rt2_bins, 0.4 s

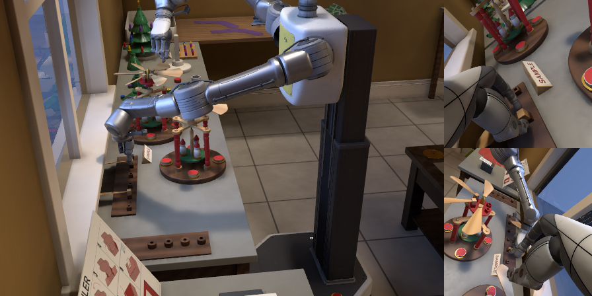R 544 -259 371, 0 0 -100, 35 94 0, 10, tips 16 32 134, 17 69 136, 7 47 80, -11 44 71. L 702 -49 43, -1 0 -100, -1 100 0, 9, tips 16 -33 134, 17 -70 135, 6 -47 80, -11 -44 71. Base. Camera 543 1747 1015, -9 -88 -47, -99 12 -2

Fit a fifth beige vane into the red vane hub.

0 128 128 128 128 128 128 231 128 128 128 128 128 128 128 128 128 128 128 128 128 128 128 128 128 128 251 128 125 128 128 134 128 128 128 128 128 128 128 128 128 128
